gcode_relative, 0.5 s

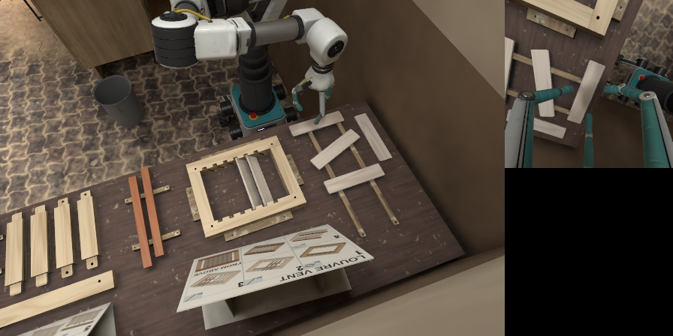R 464 57 93, 0 0 -100, -99 15 0, 70, tips 0 -41 200, 36 21 199, -36 21 200. Base. Camera 1004 -291 930, -44 10 -89, 32 95 -5

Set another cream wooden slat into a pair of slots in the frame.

G91 G1 X-2.2 Y13.5 Z-8.4 A0.0 B-0.3 C4.1 S69.9
